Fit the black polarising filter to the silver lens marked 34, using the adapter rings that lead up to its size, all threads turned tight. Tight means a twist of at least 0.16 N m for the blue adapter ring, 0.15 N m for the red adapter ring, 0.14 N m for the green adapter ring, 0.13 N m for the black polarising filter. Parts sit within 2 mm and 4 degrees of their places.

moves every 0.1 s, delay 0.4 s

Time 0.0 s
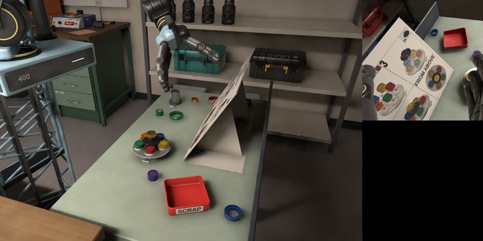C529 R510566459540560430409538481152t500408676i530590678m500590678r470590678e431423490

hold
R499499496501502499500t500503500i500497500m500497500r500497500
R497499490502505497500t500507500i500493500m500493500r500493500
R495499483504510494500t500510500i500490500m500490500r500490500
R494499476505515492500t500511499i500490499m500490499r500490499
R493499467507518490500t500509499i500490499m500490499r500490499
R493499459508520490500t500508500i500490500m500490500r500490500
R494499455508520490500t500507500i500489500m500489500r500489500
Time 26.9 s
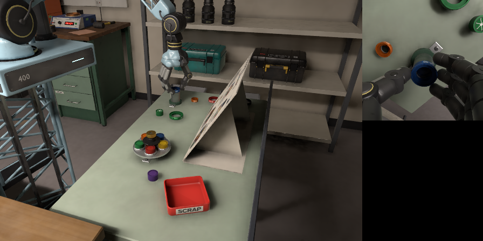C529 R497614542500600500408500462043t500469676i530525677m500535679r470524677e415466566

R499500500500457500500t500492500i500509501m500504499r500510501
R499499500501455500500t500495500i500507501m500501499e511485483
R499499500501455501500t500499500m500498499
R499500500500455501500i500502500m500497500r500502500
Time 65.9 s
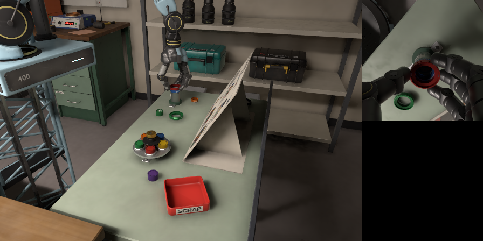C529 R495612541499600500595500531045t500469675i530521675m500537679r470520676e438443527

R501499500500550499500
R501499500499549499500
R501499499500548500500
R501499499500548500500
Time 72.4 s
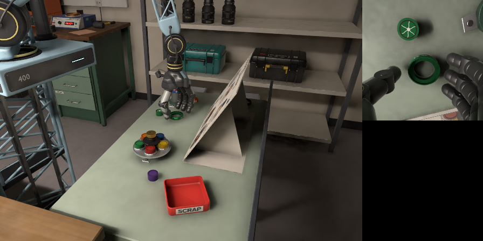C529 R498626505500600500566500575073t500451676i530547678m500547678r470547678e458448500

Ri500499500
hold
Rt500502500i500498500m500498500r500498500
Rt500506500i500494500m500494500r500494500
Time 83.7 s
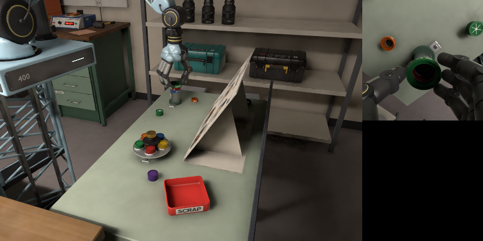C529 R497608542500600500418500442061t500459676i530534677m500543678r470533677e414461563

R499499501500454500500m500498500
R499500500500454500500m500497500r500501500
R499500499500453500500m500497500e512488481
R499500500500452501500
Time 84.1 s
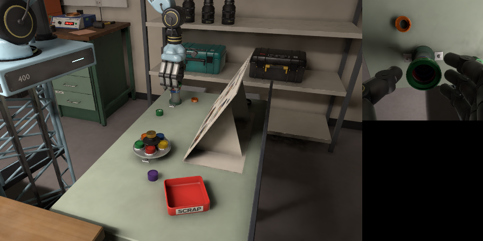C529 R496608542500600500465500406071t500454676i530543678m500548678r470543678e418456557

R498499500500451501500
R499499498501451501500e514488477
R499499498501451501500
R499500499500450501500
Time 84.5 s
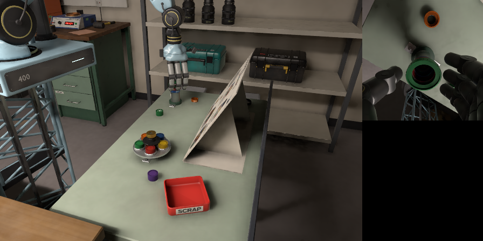C529 R496608542500600500535499407068t500454676i530544678m500545678r470544678e423450548

R500500499501449500500
R499500498501448500500
R500500498500447501500
R500499499500446501500e513496478
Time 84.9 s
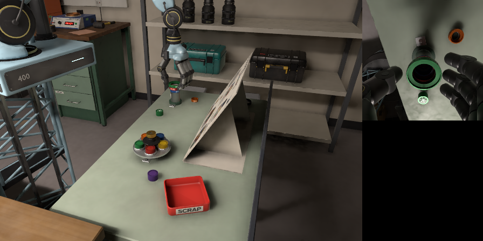C529 R496608542500600499594500465068t500454676i530544678m500545678r470544678e430444536

R500500499501446501500
R500500499501447501500
R501499499501447500500
R501500499500447500500
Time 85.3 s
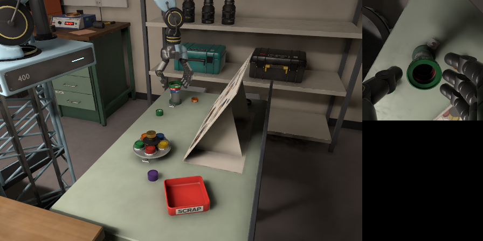C529 R496608541500600499594500535068t500454676i530544678m500545678r470544678e436441528

R501500499500447500500e513500478
R501500500501446501500
R501500500501446501500
R501500499500447500500e512502478
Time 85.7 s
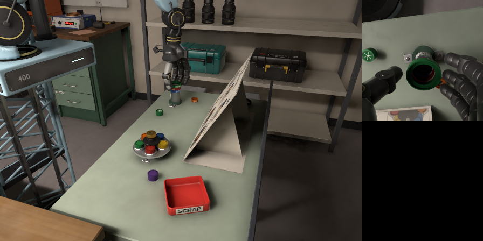C529 R496608541500600500538500592068t500454676i530544678m500545678r470544678e442440517

R501500500500447500500
R500500501501447501500e513503477
R501500500501447501500
R500500501501446500500
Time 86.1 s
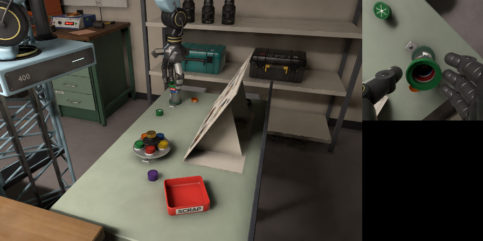C529 R497608541500600500458500591068t500454676i530544678m500545678r470544678e448440506

R500500501501447500500
R500500500500448500500
R500499501500451500500
R499500501501460500500
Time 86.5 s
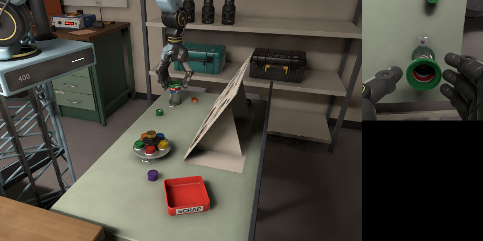C529 R497608541500600500405500531068t500454676i530544678m500545678r470544678e454442497

R499500500501472500500e506505487
R499500500500486500500
R499500500500496500500
R500500500
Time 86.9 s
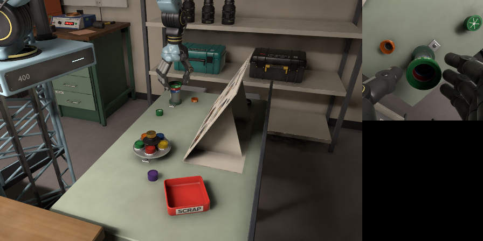C529 R497608542500600499410500456068t500454676i530544678m500545678r470544678e460445486

hold
Rt500502500i500497500m500497500r500497500
R500500500500502500500t500505500i500495500m500495500r500495500
R500500500500504500500i500495500m500495500r500495500
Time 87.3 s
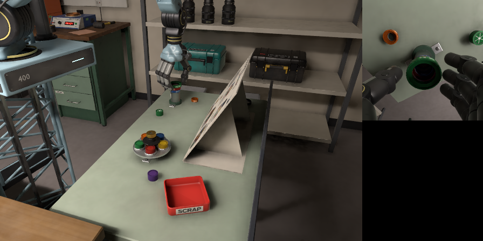C529 R497608542500600500420500440068t500454676i530544678m500545678r470544678e461446483

R500500500500504500500t500505500i500495500m500495500r500495500
R500500500500505500500t500505500i500495500m500499500r500495500
R500500500500507500500t500505500r500495500
R500499500500511500500t500501500i500499500m500498500r500499500
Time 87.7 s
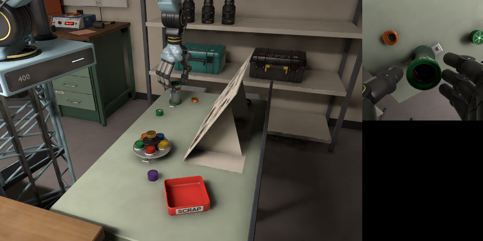C529 R497608541500600500419500442063t500456676i530541678m500542678r470541678e461446483

R500499500500520500500t500504499i500499499m500496499r500499499
R500500499500530500500t500507498i500497499m500494499r500498499
R500500499500541500500t500508498m500493499r500497499
R499500499500549500500t500509498i500496499m500492499r500496499e487492526
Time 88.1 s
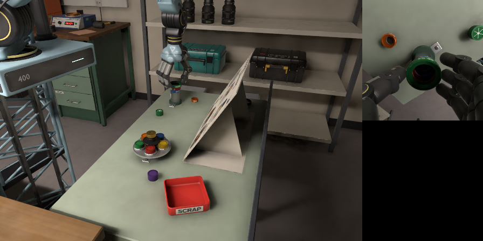C529 R497608541500600500414500450057t500461676i530536678m500541679r470536678e461446484

R499500499499553500500i500496500m500491499r500496500
R499500499499553500500t500509499
R499500499499553500500
R499500499499553500500m500491499r500499500
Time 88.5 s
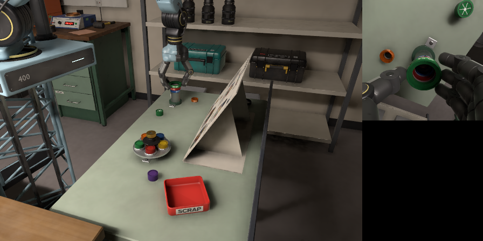C529 R497608541500600500400500499055t500462675i530534677m500541678r470534677e458444489

R498500500499553499500t500508499
R498500500499553499500t500506499m500492499e484497527
R499500500500553500500t500505499i500501500m500493499r500501500
R499500500500553500500t500504499i500502500r500502500
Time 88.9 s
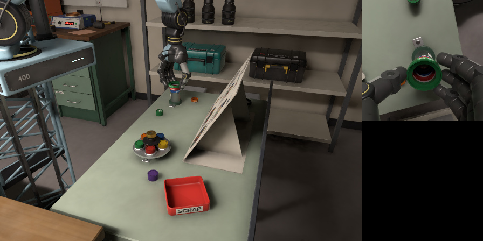C529 R497608541500600500431500572054t500463676i530530677m500541679r470530677e452441500

R499500500499553500500t500503499m500494499e484500527
R499500501499553500500
R499500501499553499500t500504499m500493499
R499500500499553499500t500508499i500499500m500492499r500499500
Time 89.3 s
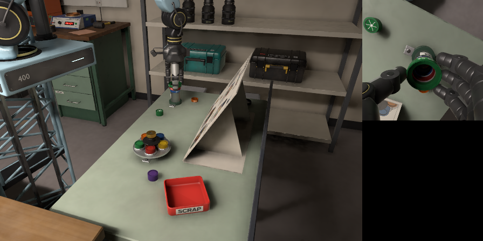C529 R496608541500600500505500600055t500462676i530530677m500540679r470531677e446440509

R499499501499553500500t500511498i500497500m500491499r500497500
R500499501500553500500
R500500500500553499500t500509498e484506527
R500500500499553499500t500507499i500501500m500492499r500501500
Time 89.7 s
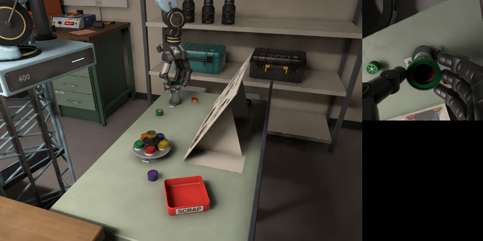C529 R496608541500600500576500565055t500461676i530532677m500540678r470532677e440441520

R500500501499552500500t500505499i500502500m500493499r500502500
R501500500500551500500t500503499i500503500m500494499r500503500
R501499500500550499500t500502499
R501499500499550499500e484511526
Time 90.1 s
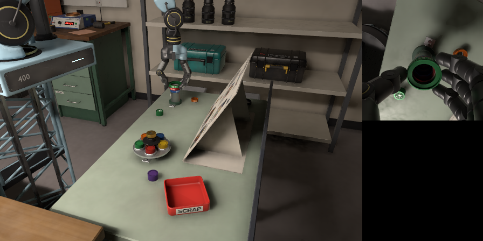C529 R496608541500600500599500489054t500463676i530529677m500540679r470529677e434443531

R500500500499549500500t500507499i500499500m500493499r500499500
R501500500500548499500t500510498i500498500m500491499r500497500
R501499500500548499500t500511498i500497500e485513523
R500499500500547500500
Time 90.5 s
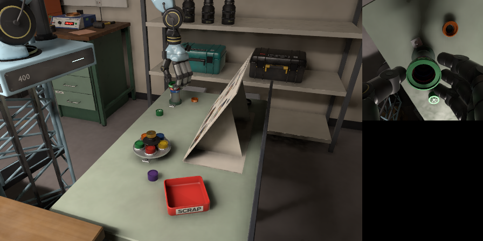C529 R496608542500600500563500422056t500461676i530532677m500540679r470532677e428446541

R501500500499546500500t500508499i500499500
R501499499499546499500t500505499i500501500m500492498r500501500
R500499499500546499500t500502499i500503500m500493498r500503500e487516520
R500499499500545499500t500502500m500494499
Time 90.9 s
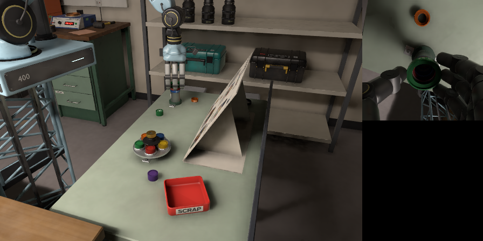C529 R496608542500600500494500400054t500463676i530530677m500540679r470530677e421452551

R500500499500544500500t500501500
R500499499500539500500t500504499m500493499
R500499499500532500500t500507499i500499500m500492499r500499500e492513512
R500499500500520500500t500508498i500498500r500498500
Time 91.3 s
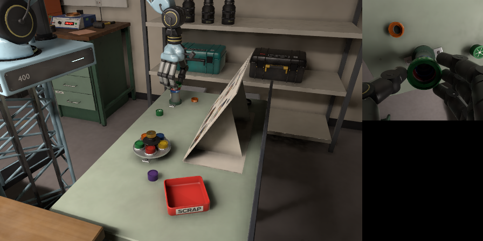C529 R497608542500600500431500428055t500462676i530531677m500540679r470531677e416458560

hold
Ri500499500r500499500
Rt500505499
Rt500504499i500501500m500493498r500501500
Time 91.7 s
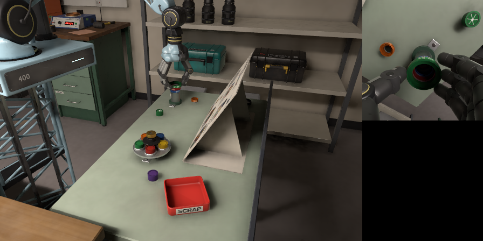C529 R497608542500600500403500474055t500462676i530532677m500540679r470532677e412464566

hold
Rt500502499m500496499
R500499500500498500500t500501500i500499500m500499500r500499500
R500499500500497500500t500500501i500499500m500501500r500499500
R500499500500495500500t500499500i500501500r500501500
R500499500500491500500m500501500
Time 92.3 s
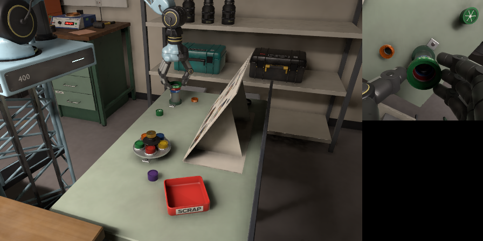C529 R497608542500600500403500476055t500462676i530531677m500540679r470531677e412465567

R500500500500483500500t500499499i500503500m500501500r500503500
R499500499500473500500t500496500i500505500m500504500r500505500
R499500499500463500500t500493500i500511500m500507500r500511500e507488488
R499500500500457500500m500505499
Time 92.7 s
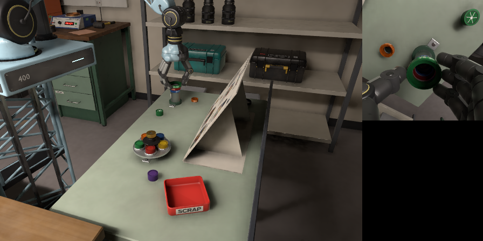C529 R497608542500600500404500472058t500461676i530531677m500542679r470531677e412464566

R499500500500455500500i500508500m500502499
R499499500500455501500m500498500r500504501e511486483
R499499499500455501500
R499500500500454500500m500497500
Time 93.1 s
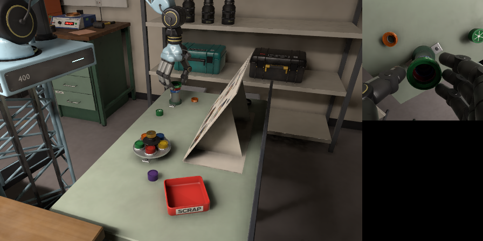C529 R497608542500600500422500437064t500458676i530536678m500545679r470536677e414460562

R499500499500453500500e512487480
R499499499500453501500
R499500500500452501500
R499500500501451501500e514488477
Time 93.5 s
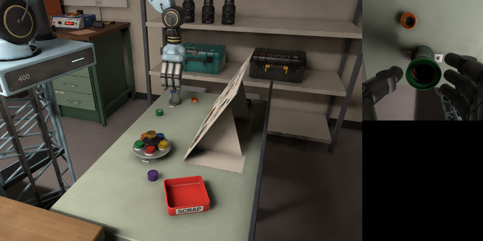C529 R496608542500600500480500402069t500454676i530544678m500546678r470544678e419454555

R499499499501451501500
R499499499501451500500
R499500498500450500500
R500500498500448501500e514493477
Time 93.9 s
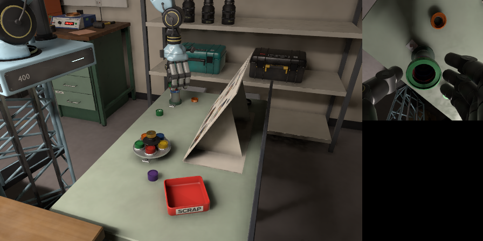C529 R496608542500600499551499414067t500454676i530544678m500545678r470544678e425448546

R500500499500447501500
R500499499501447501500
R500499499501447501500
R501500499500446501500e514496477
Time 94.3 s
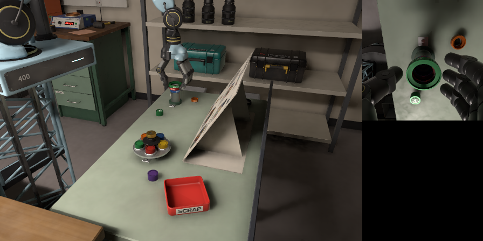C529 R496608542500600500596499472067t500454676i530544678m500545678r470544678e431444535

R501500499500446500500
R500500499501447500500
R500499499501447501500e513499477
R501499499500447501500
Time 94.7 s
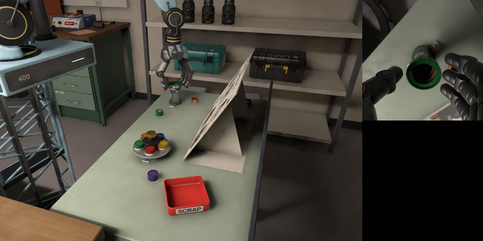C529 R496608541500600500586500551067t500454676i530544678m500545678r470544678e438441524

R501500500500446500500
R501500500501446500500
R501500500501447501500
R501500500500447501500e514503477
